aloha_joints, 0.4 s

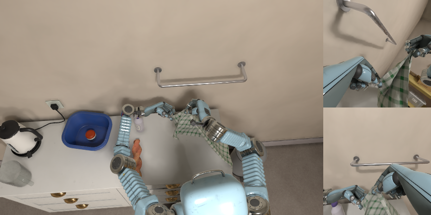R joints 64 30 -24 125 30 -106 93, 539 7 1223, 16 61 -77, 97 -26 0, 0, tips 18 79 126, 18 96 126, 7 71 70, -10 65 58, -22 62 51. L joints 58 41 -32 50 130 -79 -11, 580 76 1086, -68 -63 -39, -68 73 0, 0, tips 17 -79 127, 18 -94 128, 7 -72 80, -9 -63 67, -20 -61 58. Torso joints 443. Camera -44 156 2232, 52 -2 -86, -7 -100 -2
[1.015, 0.707, -0.557, 0.869, 2.268, -1.382, -0.192, 0.00, 0.017, -0.079, 0.127, 0.018, -0.094, 0.128, 0.007, -0.072, 0.080, -0.009, -0.063, 0.067, -0.020, -0.061, 0.058, 1.110, 0.515, -0.415, 2.174, 0.520, -1.849, 1.620, 0.00, 0.018, 0.079, 0.126, 0.018, 0.096, 0.126, 0.007, 0.071, 0.070, -0.010, 0.065, 0.058, -0.022, 0.062, 0.051, 0.443]

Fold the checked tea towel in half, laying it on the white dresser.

[0.882, 0.895, -0.496, 1.290, 2.195, -1.180, -0.139, 0.00, 0.018, -0.098, 0.119, 0.022, -0.073, 0.119, 0.007, -0.070, 0.077, -0.010, -0.062, 0.061, -0.020, -0.061, 0.054, 1.102, 0.534, -0.421, 2.222, 0.535, -1.871, 1.650, 0.00, 0.017, 0.094, 0.120, 0.021, 0.080, 0.121, 0.008, 0.069, 0.067, -0.010, 0.065, 0.058, -0.022, 0.062, 0.050, 0.444]
